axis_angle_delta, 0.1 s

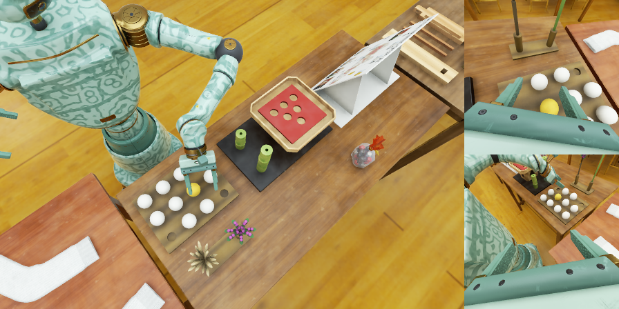R 310 -181 329, 20 71 -68, 97 -25 2, 110. L 598 230 104, 68 -19 -71, -26 -97 1, 74. Base. Camera 847 219 945, -35 16 -92, 43 90 0

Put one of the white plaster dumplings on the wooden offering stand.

right position: 0.0 0.0 0.0
left position: 1.5 -0.6 -3.3; rotation: 0.51 -0.86 0.00 0.5; gripper: 6.4
base: 0.0 0.0 0.0
